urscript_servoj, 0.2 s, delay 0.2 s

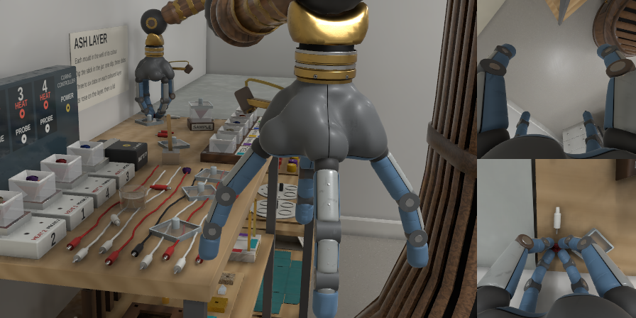R joints 57 69 -107 51 84 -64 -43, 710 -619 19, 0 0 -100, 75 67 0, 18, tips 0 -20 179, 18 0 179, 0 17 179, -18 0 179. L joints -5 51 96 114 -51 -100 -18, 335 653 139, 0 0 -100, 0 -100 0, 195, tips 0 110 179, 110 0 179, 0 -110 179, -110 0 179. Torso joints 482. Camera 407 1224 399, 2 -96 -27, -100 -2 3
servoj([0.9941, 1.2097, -1.8731, 0.8834, 1.4630, -1.1134, -0.7580]) # right
rq_move(232) # right
set_thumb([0.000, -0.020, 0.179]) # right
set_index([0.018, 0.000, 0.179]) # right
set_middle([0.000, 0.017, 0.179]) # right
set_ring([-0.018, 0.000, 0.179]) # right
servoj([-0.0855, 0.8873, 1.6804, 1.9933, -0.8982, -1.7530, -0.3121]) # left
rq_move(0) # left
set_thumb([0.000, 0.110, 0.179]) # left
set_index([0.110, 0.000, 0.179]) # left
set_middle([0.000, -0.110, 0.179]) # left
set_ring([-0.110, 0.000, 0.179]) # left
set_torso([0.482])

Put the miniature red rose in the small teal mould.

servoj([1.0542, 1.2688, -1.9061, 1.0487, 1.4581, -1.1340, -0.6569]) # right
rq_move(255) # right
set_thumb([0.000, -0.015, 0.177]) # right
set_index([0.014, 0.000, 0.176]) # right
set_middle([0.000, 0.011, 0.176]) # right
set_ring([-0.014, 0.000, 0.176]) # right
servoj([-0.0850, 0.8868, 1.6812, 1.9938, -0.8970, -1.7532, -0.3135]) # left
